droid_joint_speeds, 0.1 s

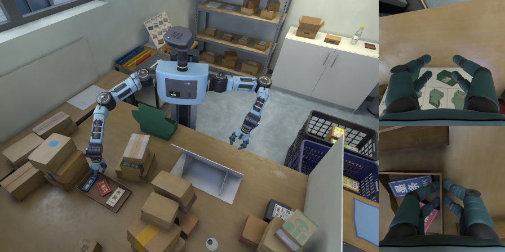R joints 66 53 -84 62 73 -70 -144, 543 -459 37, 5 -17 -98, -92 38 -12, 2, tips 19 -9 131, 19 9 131, -19 10 132, -19 -9 131. L joints 98 103 -107 126 93 -80 -97, 327 375 159, 0 -18 -98, 49 86 -16, 39, tips 18 27 131, 19 -28 131, -19 -28 131, -19 28 131. Torso joints 688. Base. Camera 1199 120 1186, -70 -4 -72, -9 100 3

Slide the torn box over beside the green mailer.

[0.01, 0.00, 0.00, 0.03, -0.01, -0.04, 0.11, 1.00, 0.000, -0.027, 0.001, 0.000, 0.029, 0.001, 0.000, 0.001, 0.012, 0.000, 0.013, 0.000, 0.00, 0.00, 0.00, 0.00, 0.00, 0.00, 0.00, 0.65, 0.000, 0.000, 0.000, 0.000, 0.000, 0.000, 0.000, 0.000, 0.000, 0.000, 0.000, 0.000, 0.000, 0.000, 0.000, 0.00]
